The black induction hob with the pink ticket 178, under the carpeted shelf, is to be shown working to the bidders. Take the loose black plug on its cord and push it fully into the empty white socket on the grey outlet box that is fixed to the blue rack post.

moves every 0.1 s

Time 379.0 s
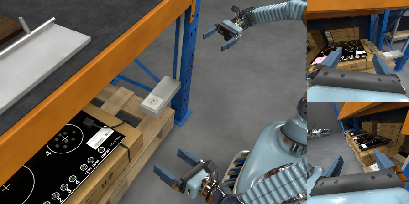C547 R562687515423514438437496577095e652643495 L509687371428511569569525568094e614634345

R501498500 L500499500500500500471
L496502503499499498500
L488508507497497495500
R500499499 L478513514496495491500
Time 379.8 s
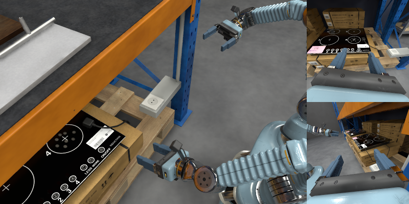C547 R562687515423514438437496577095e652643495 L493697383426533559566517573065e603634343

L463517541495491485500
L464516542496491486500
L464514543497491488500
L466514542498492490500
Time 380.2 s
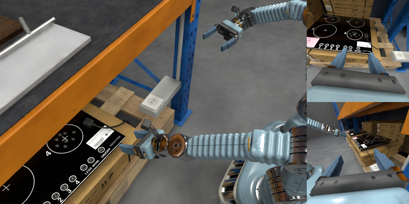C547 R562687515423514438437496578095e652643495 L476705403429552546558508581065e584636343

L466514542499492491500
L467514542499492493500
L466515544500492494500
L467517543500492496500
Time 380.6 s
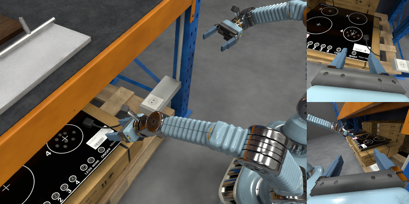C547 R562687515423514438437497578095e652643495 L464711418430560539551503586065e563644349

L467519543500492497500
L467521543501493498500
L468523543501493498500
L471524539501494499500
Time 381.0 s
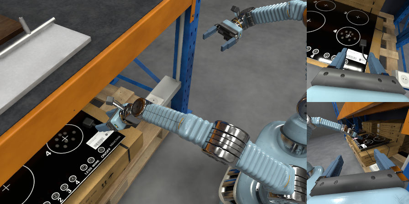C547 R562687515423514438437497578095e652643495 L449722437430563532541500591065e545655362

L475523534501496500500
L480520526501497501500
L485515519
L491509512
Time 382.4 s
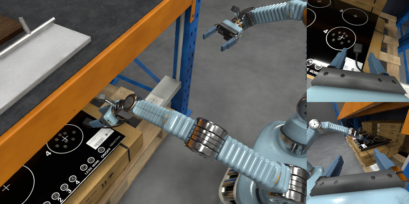C547 R562687515423514438437497577095e652643495 L441730448428563530538500592065e535667375

hold
hold
L495504502
L489510505
L483516508500501500500
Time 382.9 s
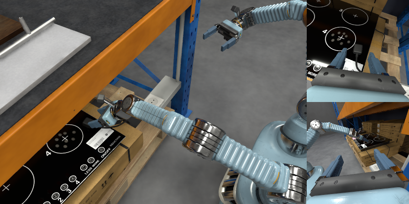C547 R562687515423514438437497577095e652643495 L439733449428563530538500592065e534670376

L480518509
L481518508
L484515507501500500500
L487511505
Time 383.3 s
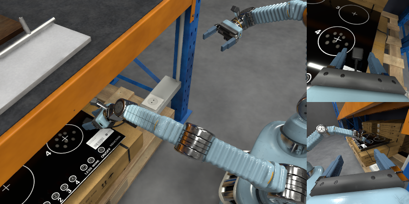C547 R562687515423514438437497577095e652643495 L431740452429563531539500592065e529680381

L491507503
L495502502
hold
L500499500500500500500
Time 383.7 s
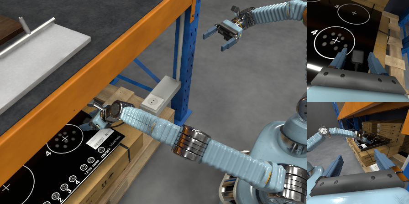C547 R562687515423514438437497577095e652643495 L429742453429563531539499592065e527684383

L501499499500500500460
L501498499500500500460
L500498499500500500460
L500498500500500500460
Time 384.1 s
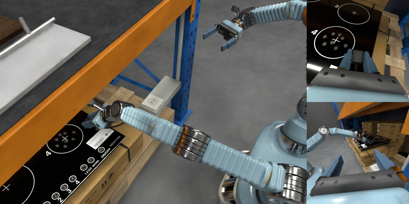C547 R562687515423514438437497577095e652643495 L429742453429563531539499592035e527684382

hold
hold
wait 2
L503487501
L506475503
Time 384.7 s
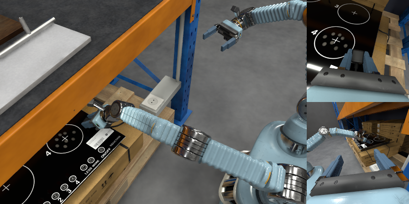C547 R562687515423514438437497577095e652643495 L429742453429563531539499592035e528683382

L516466508500501500500
L528468514499502499500
L541477522499503498500
L550488527499504497500
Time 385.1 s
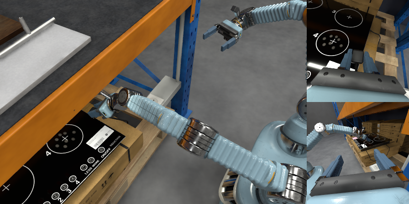C547 R562687515423514438437497577095e652643495 L439730459430564532541500591035e532674382

L553500529498504497500
L553507528498504497500
L553513528498505497500
L552517527499505497500
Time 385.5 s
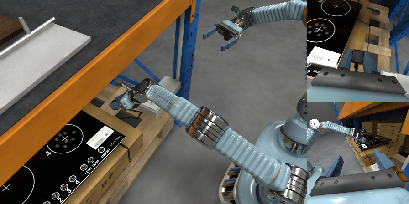C547 R562687515423514438437497577095e652643495 L460732471434567534547500588035e538667385

L550522527498505497500
L548526525498504497500
L540528521499503497500
L531527516
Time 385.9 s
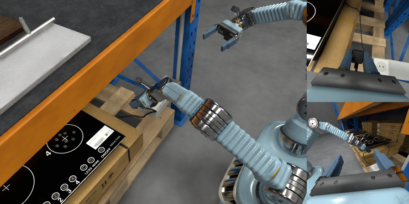C547 R562687515423514438437497577095e652643495 L479743481439570536551500586035e541666392

L522523511
L515517507
L507509503
hold
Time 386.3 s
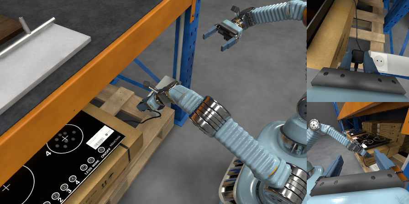C547 R562687515423514438437497577095e652643495 L485751484440571537552500586035e541669396

hold
hold
L504498508
L508498517
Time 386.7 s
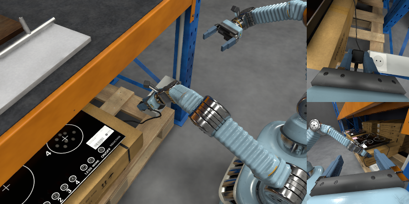C547 R562687515423514438437497577095e652643495 L486751487440571537552500585035e541669397

L513499526500501500500
L515500530
L516501533
L517503534
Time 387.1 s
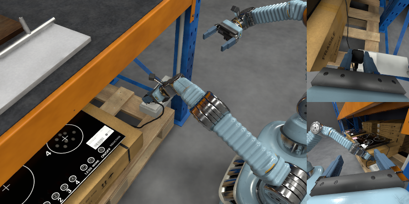C547 R562687515423514438437497577095e652643495 L492752499440571537552500585035e543673406

L515506531
L514509527
L510511519
L506513512
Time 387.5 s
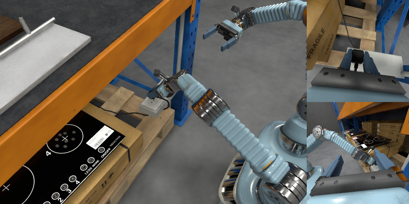C547 R562687515423514438437497577095e652643495 L497757509440571537552500585035e546680415

L502512505
L501509501
L501506499
L501506499
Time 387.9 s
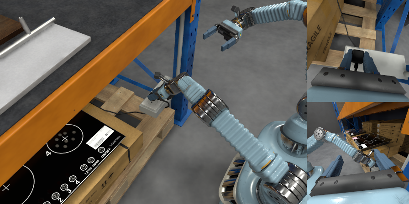C547 R562687515423514438437497577095e652643495 L497761510440571537553500585035e546683418

L500507499
L500508499
L500509500
L500510500
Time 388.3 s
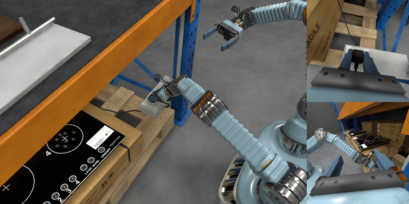C547 R562687515423514438437496577095e652643495 L497764510440571537553500585035e545684418

L500512500500501499500
L500511499
L500514499
L500515499499500498500
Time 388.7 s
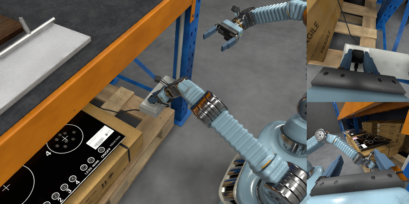C547 R562687515423514438437496577095e652643495 L497766510440570538553500585035e545685419

hold
L500511499
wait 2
L500506499500500499500
L500501499500500500500
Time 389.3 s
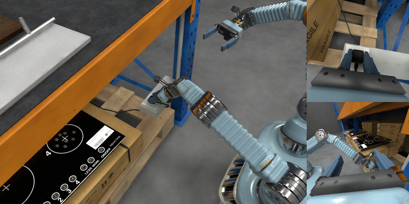C547 R562687515423514438437497577095e652643495 L497766510440571537553500585035e545686419

L500498499
L500496499
hold
hold
L500496499500500500517
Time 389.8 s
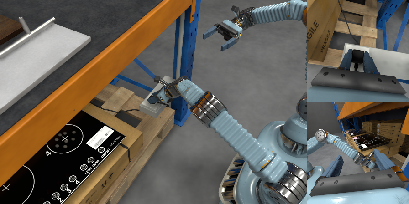C547 R562687515423514438437497577095e652643495 L497766510440571537553500585035e545685419

hold
hold
hold
L501497499500500500540
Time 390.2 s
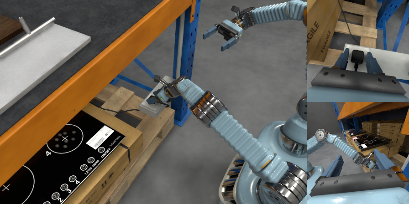C547 R562687515423514438437497577095e652643495 L497765510440571537553500585052e545685418

L507490495500500500540
L514481491500500500528
L520472487
L523466485
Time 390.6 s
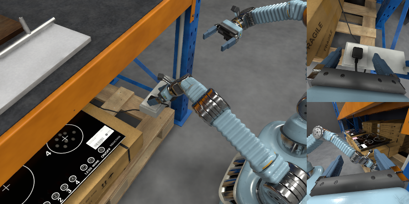C547 R562687515423514438437497577095e652643495 L500761507440571537553500585094e546678415

L525461484
L525461485500500500500
L521466487
L516473489
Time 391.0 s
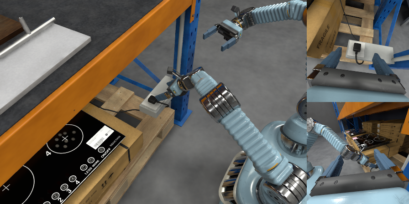C547 R562687515423514438437497577095e652643495 L510746501440571538553500585094e550666408

L509483494
hold
hold
hold
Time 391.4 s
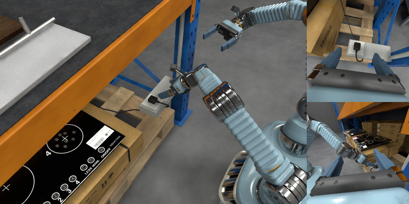C547 R562687515423514438437497577095e652643495 L513741499440571537553500585094e552663406

hold
hold
hold
hold
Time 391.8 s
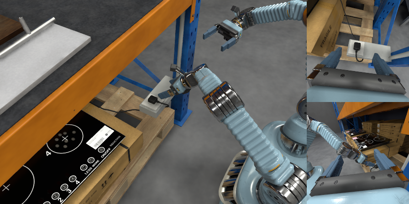C547 R562687515423514438437497577095e652643495 L513741499440571537553500585094e552663406

hold
hold
hold
hold
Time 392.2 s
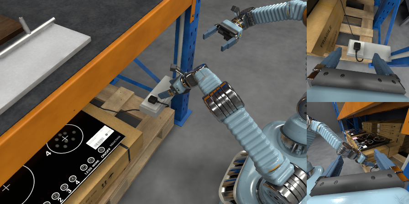C547 R562687515423514438437497577095e652643495 L513741499440571537553500585094e552663406

done
